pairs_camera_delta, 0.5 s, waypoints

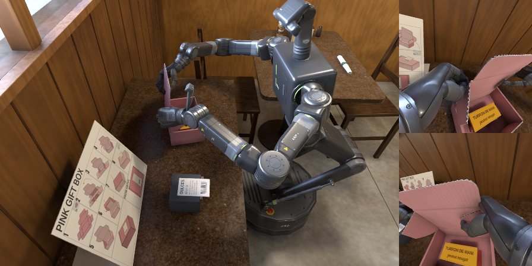R -142 -193 1230, 6 99 -15, -100 5 -5, 9, tips 16 42 121, 21 64 124, 4 67 125, -12 70 121, -28 73 109. L -127 -85 1119, -7 -10 99, 100 -6 7, 0, tips 13 -58 114, 22 -56 123, 4 -61 124, -13 -61 122, -27 -63 109. Base. Camera 899, 0 -72 -70

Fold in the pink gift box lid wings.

R: position x=+5 y=+6 z=-3 rotation rx=+1.3 ry=-0.5 rz=-0.6 grip=-9 thumb thumb_x=+2 thumb_y=+13 thumb_z=-5 index index_x=+0 index_y=-13 index_z=-3 middle middle_x=+0 middle_y=-8 middle_z=-2 ring ring_x=+0 ring_y=-5 ring_z=+0 little little_x=+0 little_y=-2 little_z=+0 | L: position x=+2 y=-4 z=+5 rotation rx=-0.2 ry=+0.1 rz=-0.1 grip=+1 thumb thumb_x=+1 thumb_y=+19 thumb_z=+9 index index_x=+0 index_y=-4 index_z=+3 middle middle_x=+0 middle_y=+3 middle_z=+0 ring ring_x=+0 ring_y=+4 ring_z=+0 little little_x=+0 little_y=+4 little_z=+0 | base forward=+0 left=+0 turn_left=+0.0
